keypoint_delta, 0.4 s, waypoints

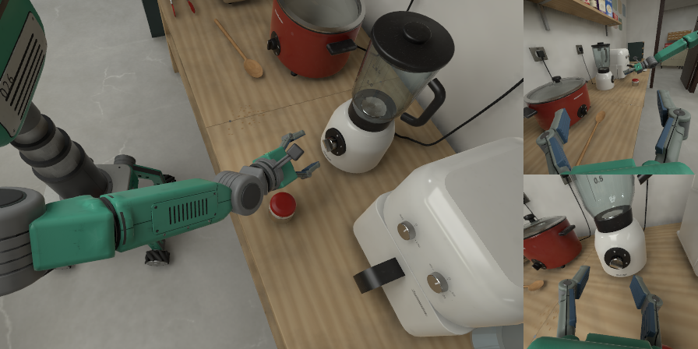R 141 602 382, 69 33 65, 48 46 -75, 64. L -217 461 885, 72 7 -69, -68 -14 -72, 116. Base. Camera 740, 6 88 47, 100 -7 0

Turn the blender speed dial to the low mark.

R516512521514508488496515483 L500500500500500500500500499 B500500500
